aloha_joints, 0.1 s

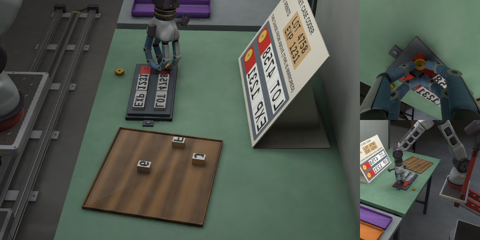R joints -29 31 111 -4 46 76, 726 224 40, -9 -10 -99, 71 -70 1, 17, tips 18 -16 145, 18 17 146, -18 4 141, -18 -5 141. Torso joints 355. Camera 857 -1201 927, -4 80 -60, 100 5 -1
[-0.508, 0.533, 1.943, -0.062, 0.798, 1.335, 0.14, 0.018, -0.016, 0.145, 0.018, 0.017, 0.146, -0.018, 0.004, 0.141, -0.018, -0.005, 0.141, 0.355]

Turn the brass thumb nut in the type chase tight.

[-0.496, 0.531, 1.943, -0.006, 0.802, 1.554, 0.02, 0.018, 0.011, 0.131, 0.018, -0.022, 0.123, -0.018, -0.020, 0.125, -0.018, 0.019, 0.126, 0.355]
